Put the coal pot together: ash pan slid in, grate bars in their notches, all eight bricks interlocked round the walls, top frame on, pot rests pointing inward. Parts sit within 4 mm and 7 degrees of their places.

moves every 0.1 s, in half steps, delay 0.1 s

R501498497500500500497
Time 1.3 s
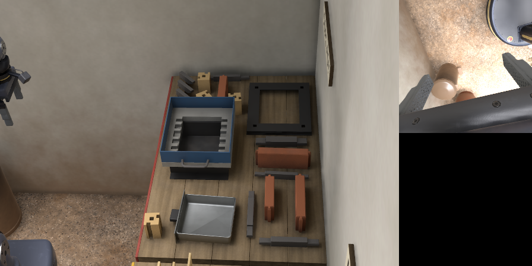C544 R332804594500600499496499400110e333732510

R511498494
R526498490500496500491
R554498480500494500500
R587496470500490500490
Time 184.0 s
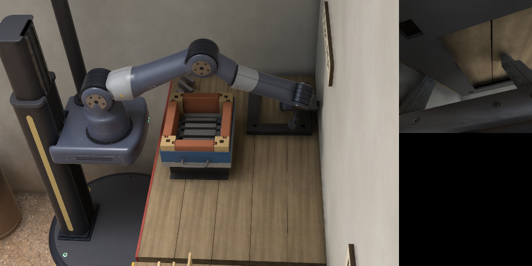C544 R556870649506579561401500511104e477784620

R497498499502500499460
R497498499502500499460
R499498498500500500460
R500498500499500498460
R498498501500500500460
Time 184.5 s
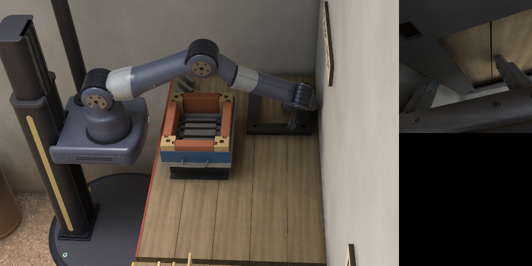C544 R556870649506579561401500511084e477784620

R496498500500500500460
R496498500500500500460
R494498500500500500460
R496498500501500502460
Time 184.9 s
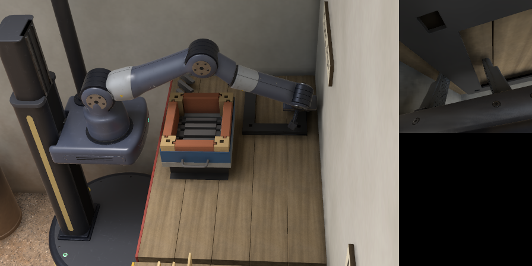C544 R556870649507579561401500511049e476784620

R496498500501500502460
hold
hold
R496486501500498494500
R496472500499498485500
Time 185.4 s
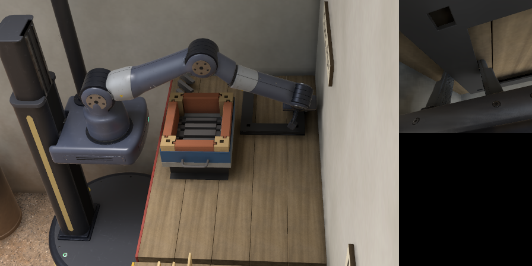C544 R556870649507579561401500512040e476784620

R496458500498500482500
R496454500497500480500
R493448498499500479500
R491446499499500479500
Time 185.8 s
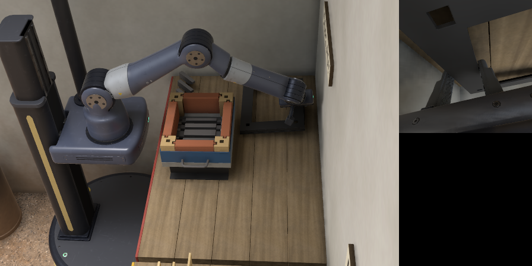C544 R555863649518578560402514511040e472773621

R487444500500500477500
R485446501499498473500
R483444500499500473500
R483446500499500473500
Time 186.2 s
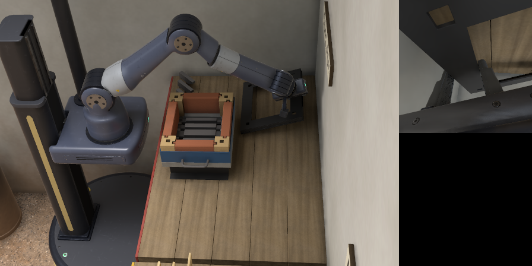C544 R553853649534574558407534510040e464760621

R481446501498500471500
R478448499498500471500
R475448501498500471500
R475452501498498471500
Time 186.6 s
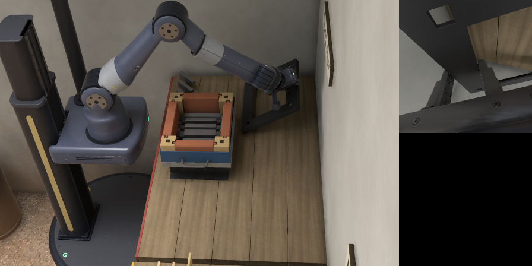C544 R550842650550566556417555509040e455749622

R475456503498498471500
R475460501499500473500
R477462502499500475500
R479462501499500475500
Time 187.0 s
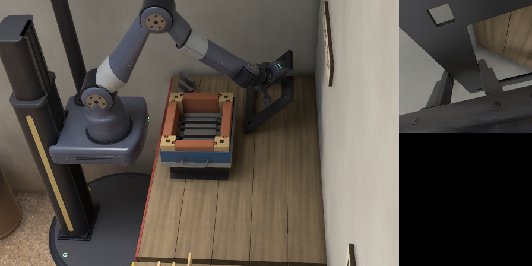C544 R545833650564554555432573507040e446742623

R479466501498500477500
R478472499499500479500
R481476501500498483500
R485478501501498487500
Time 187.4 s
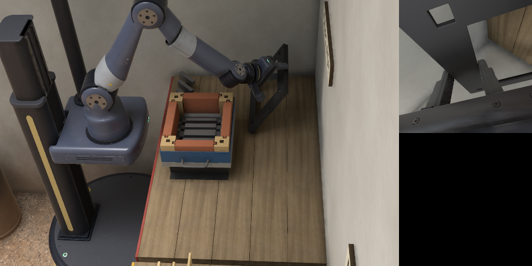C544 R541827651574542553448585505040e441738623

R489480500502500493500
R493478498
R495468498
R495454498
